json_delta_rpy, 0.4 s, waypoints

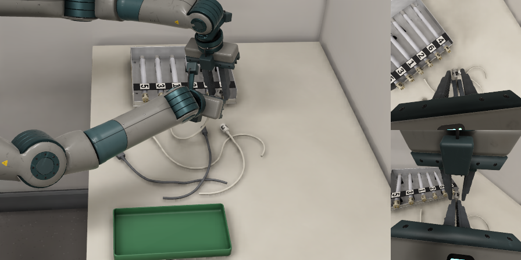R 811 300 107, 35 77 -53, 92 -39 4, 5. L 824 329 112, 20 12 -97, 91 -40 14, 31. Camera 722 -1000 1102, 2 76 -65, 100 1 5

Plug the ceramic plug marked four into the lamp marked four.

{"right": {"position": {"x": -0.4, "y": 0.4, "z": 0.1}, "rotation": {"roll": 0.1, "pitch": -0.1, "yaw": 0.0}, "grip": 0.00}, "left": {"position": {"x": 0.2, "y": -0.3, "z": -0.9}, "rotation": {"roll": -10.7, "pitch": -15.0, "yaw": 0.1}}}
